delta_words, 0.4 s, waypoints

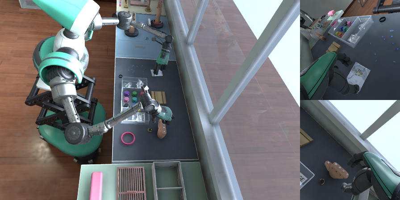R 184 901 589, 0 100 1, 97 0 25, 54, tips 15 12 124, 24 81 125, 7 81 125, -10 40 67, -21 39 60. L 201 1028 1094, 0 100 -1, 33 1 94, 63, tips 15 -8 125, 24 -86 126, 7 -86 125, -10 -40 66, -21 -39 60. Base. Camera 1827, 11 78 62, 99 -14 0

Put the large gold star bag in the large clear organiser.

R left 1 near 1 tipaway 0 close 1t500500500i500500500m500500500r500500499l500500500 L down 22 away 2 tipaway 0 close 1t500499500i500500500m500500500r500500499l499499499 B500500500
